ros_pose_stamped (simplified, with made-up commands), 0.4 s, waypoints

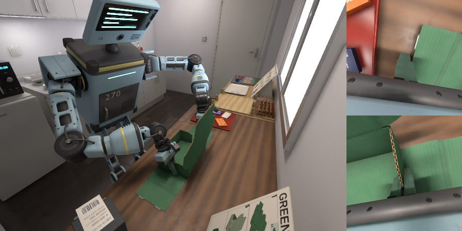R 579 -82 21, 45 5 -89, 14 -99 1, 3. L 501 318 14, 16 5 -99, 15 -99 -2, 0. Base. Camera 879 -469 586, -55 68 -49, 78 63 0
right_pose: {position: {x: 0.5791, y: -0.0820, z: 0.0215}, orientation: {x: -0.970, y: -0.068, z: -0.231, w: 0.011}}
right_gripper: {position: 0.0027}
left_pose: {position: {x: 0.5007, y: 0.3177, z: 0.0135}, orientation: {x: -0.994, y: -0.075, z: -0.083, w: 0.017}}
left_gripper: {position: 0.0000}
base: {forward: 0.0000, left: 0.0000, turn_left: 0.000}

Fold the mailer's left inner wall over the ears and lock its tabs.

right_pose: {position: {x: 0.5792, y: -0.0826, z: 0.0115}, orientation: {x: -0.970, y: -0.072, z: -0.230, w: 0.004}}
right_gripper: {position: 0.0000}
left_pose: {position: {x: 0.5021, y: 0.3108, z: 0.0121}, orientation: {x: -0.994, y: -0.076, z: -0.084, w: 0.010}}
base: {forward: -0.0001, left: 0.0000, turn_left: 0.000}
